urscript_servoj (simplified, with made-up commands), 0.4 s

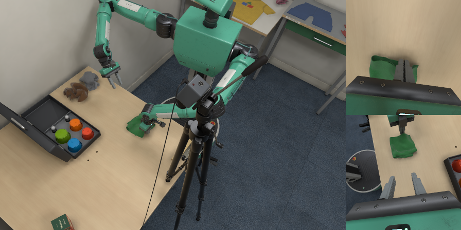R joints 86 95 -99 124 -70 54 -57, 422 -377 212, 19 54 -82, 96 -27 4, 40. L joints 88 -4 -122 80 -86 58 -15, 522 -111 33, 0 0 -100, 99 -16 0, 2. Torso joints 621. Base. Camera 1292 260 1418, -56 -17 -81, -43 90 11
right: servoj([1.4925, 1.6571, -1.7229, 2.1674, -1.2235, 0.9489, -0.9871])
right: rq_move(162)
left: servoj([1.5353, -0.0768, -2.1292, 1.3976, -1.5032, 1.0179, -0.2705])
left: rq_move(250)
set_torso([0.621])
set_base([0.000, 0.000, 0.0000])

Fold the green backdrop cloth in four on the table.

right: servoj([1.4855, 1.6619, -1.7310, 2.1784, -1.1783, 0.8732, -0.9860])
left: servoj([1.5996, -0.0292, -2.0992, 1.4759, -1.4812, 1.0474, -0.2623])
left: rq_move(255)
set_base([0.000, 0.000, 0.0002])
